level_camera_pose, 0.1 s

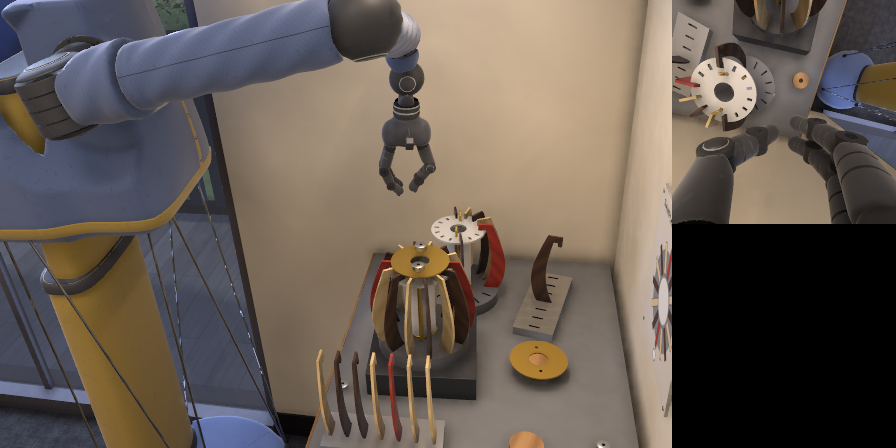R 92 764 1463, -5 100 3, -100 -5 5, 12, tips 0 -18 176, 15 16 178, -15 16 178. Base. Camera 1071, -5 51 86, 100 10 0
R523691616495600503400495505012t500500500i500500500m500500500 B500500500

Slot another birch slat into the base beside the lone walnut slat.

R516691601496600503400496507012m500499500
